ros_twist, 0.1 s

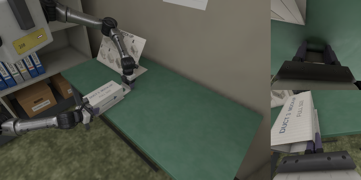R 486 -118 39, 40 83 -38, 90 -44 0, 2. L 573 174 16, 1 1 -100, 90 -44 0, 52. Base. Camera 862 -593 704, -22 71 -67, 95 30 1

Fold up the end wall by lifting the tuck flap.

right_twist: {linear: {x: 0.000, y: 0.000, z: 0.000}, angular: {x: 0.00, y: 0.00, z: 0.00}}
right_gripper: {position: 0.000}
left_twist: {linear: {x: -0.005, y: -0.005, z: 0.064}, angular: {x: 0.00, y: 0.00, z: 0.00}}
left_gripper: {position: 0.052}
cmd_vel: {linear: {x: 0.000, y: 0.000}, angular: {z: 0.00}}
